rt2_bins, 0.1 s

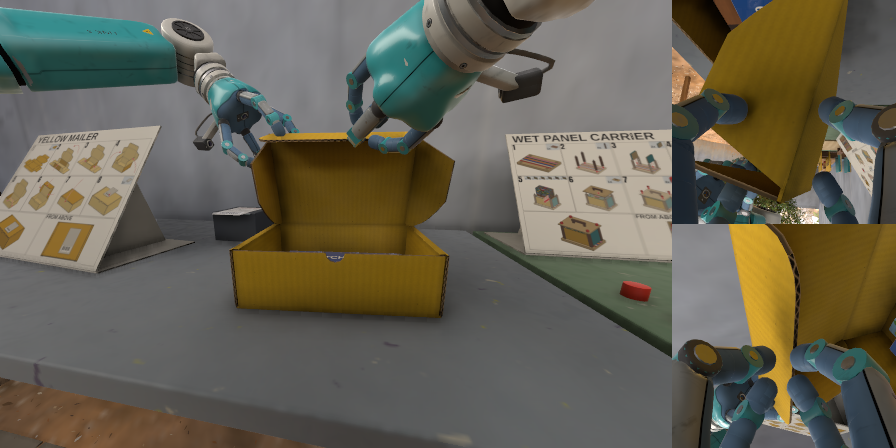R 447 -37 216, 91 31 -27, -41 69 -59, 15, tips 0 -16 120, 15 0 124, 0 12 123, -15 0 123. L 536 94 201, -22 -67 -71, 79 30 -53, 68, tips 0 36 123, 38 0 123, 0 -45 124, -36 0 123. Base. Head 0 12. Camera 171 0 162, 98 0 -21, 0 -100 0

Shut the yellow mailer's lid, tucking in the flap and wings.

0 128 120 134 133 154 138 123 128 125 129 134 128 127 128 131 128 125 128 128 128 128 128 128 128 128 158 128 128 128 128 128 128 128 129 128 128 128 128 128 128 128 128 128
